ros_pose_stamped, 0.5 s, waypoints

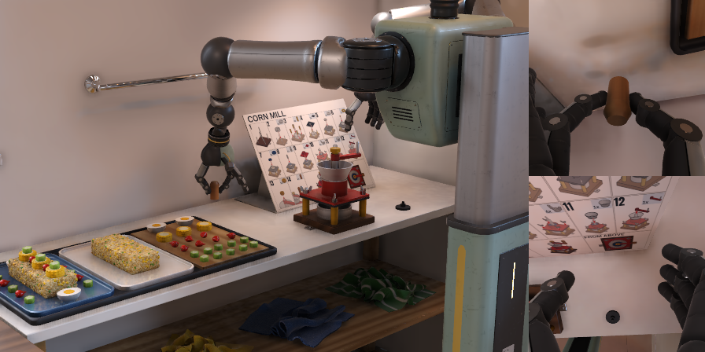R 577 -297 215, 25 0 -97, 0 -100 0, 91, tips 0 -55 145, 23 54 147, 0 54 147, -23 54 147. L 677 188 81, 25 -9 -96, 34 94 0, 17, tips 0 19 144, 23 -86 142, 0 -15 146, -23 -86 142. Base. Camera -1203 1620 748, 73 -63 -26, -65 -76 0
right_pose: {position: {x: 0.5767, y: -0.2969, z: 0.2153}, orientation: {x: -0.992, y: 0.000, z: -0.125, w: 0.001}}
right_gripper: {position: 0.0915}
right_thumb: {thumb_x: 0.0000, thumb_y: -0.0554, thumb_z: 0.1449}
right_index: {index_x: 0.0230, index_y: 0.0538, index_z: 0.1466}
right_middle: {middle_x: 0.0000, middle_y: 0.0538, middle_z: 0.1467}
right_ring: {ring_x: -0.0230, ring_y: 0.0536, ring_z: 0.1468}
left_pose: {position: {x: 0.6772, y: 0.1883, z: 0.0808}, orientation: {x: 0.170, y: 0.976, z: -0.023, w: 0.133}}
left_gripper: {position: 0.0170}
left_thumb: {thumb_x: 0.0000, thumb_y: 0.0193, thumb_z: 0.1445}
left_index: {index_x: 0.0230, index_y: -0.0858, index_z: 0.1416}
left_middle: {middle_x: 0.0000, middle_y: -0.0154, middle_z: 0.1465}
left_ring: {ring_x: -0.0230, ring_y: -0.0857, ring_z: 0.1418}
base: {forward: 0.0000, left: 0.0000, turn_left: 0.000}

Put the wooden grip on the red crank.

right_pose: {position: {x: 0.5769, y: -0.2967, z: 0.2154}, orientation: {x: -0.992, y: 0.000, z: -0.125, w: 0.000}}
right_gripper: {position: 0.0920}
right_thumb: {thumb_x: 0.0000, thumb_y: -0.0549, thumb_z: 0.1449}
right_index: {index_x: 0.0230, index_y: 0.0541, index_z: 0.1466}
right_middle: {middle_x: 0.0000, middle_y: 0.0549, middle_z: 0.1466}
right_ring: {ring_x: -0.0230, ring_y: 0.0540, ring_z: 0.1468}
left_pose: {position: {x: 0.5976, y: 0.2799, z: 0.1093}, orientation: {x: 0.226, y: 0.966, z: -0.032, w: 0.122}}
left_gripper: {position: 0.0022}
left_thumb: {thumb_x: 0.0000, thumb_y: 0.0086, thumb_z: 0.1409}
left_index: {index_x: 0.0230, index_y: -0.0778, index_z: 0.1452}
left_middle: {middle_x: 0.0000, middle_y: 0.0014, middle_z: 0.1396}
left_ring: {ring_x: -0.0230, ring_y: -0.0785, ring_z: 0.1448}
